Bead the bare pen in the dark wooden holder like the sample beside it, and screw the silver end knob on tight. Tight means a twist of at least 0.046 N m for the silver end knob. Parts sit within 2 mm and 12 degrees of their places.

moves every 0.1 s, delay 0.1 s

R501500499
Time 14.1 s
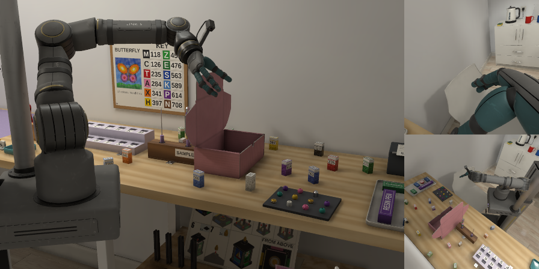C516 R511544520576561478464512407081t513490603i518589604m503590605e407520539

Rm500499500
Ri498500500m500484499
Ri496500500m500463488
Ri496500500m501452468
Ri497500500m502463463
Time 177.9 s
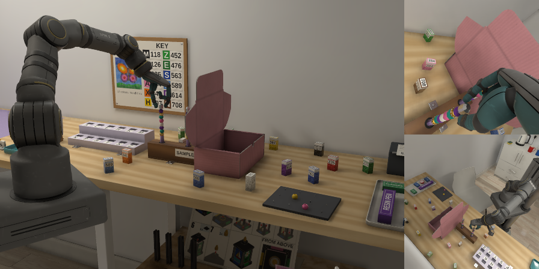C516 R466576612500600500600500494007t505524605i521551605m505537559e400517543

Rt500508499i501493499
Rt506510499i496491498
Rt508510499i494490497
Rt508505499i496494498
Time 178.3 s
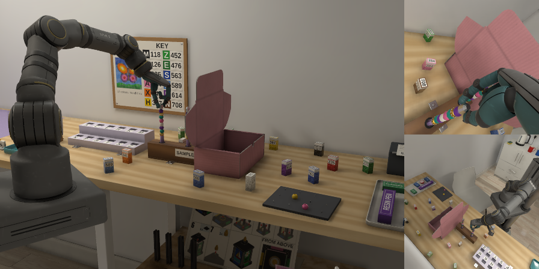C516 R465576612500600500600500494000t504531604i522545605m505537559e400517543

hold
Rt508505498i497494497
Rt508506498i496494497
Rt508507498i496494497
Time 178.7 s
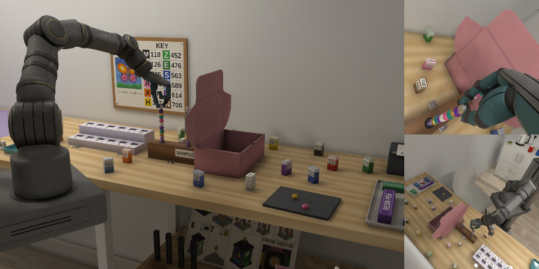C516 R466576612500600500600500494000t506529604i520546605m505537559e400517543

Rt508508498i496493497
Rt508509497
Ri498492497
Rt506510497
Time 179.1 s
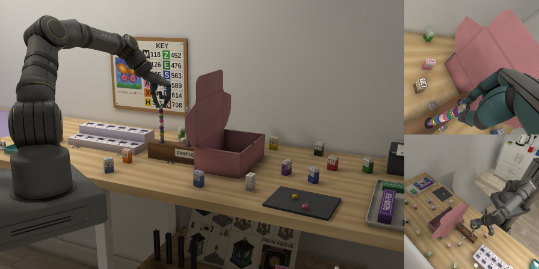C516 R466576612500600500600500494003t511527605i515548605m505537559e400517543

Rt503499500i499502500
Rt502496500i499505500
hold
Rt496497500i503503500
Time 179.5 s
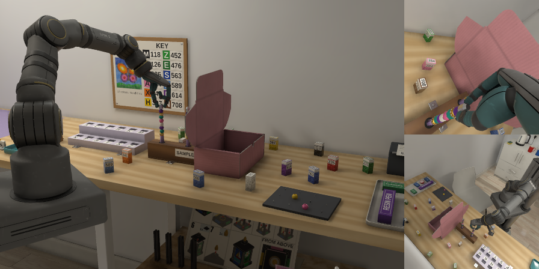C516 R466576612500600500600500494008t514524605i513552605m505537559e400517543

Rt491500500i508500500
Rt488503500i510496500
Rt491506499i508494499
Rt497507499i503493499
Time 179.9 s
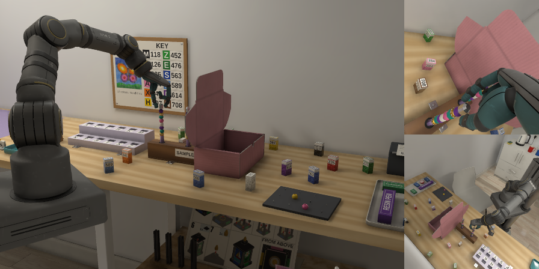C516 R466576612500600500600500494006t503525605i523550605m505537559e400517543

Rt504509499i498492498
Rt508510499i495490498
Rt508506499i495493498
hold
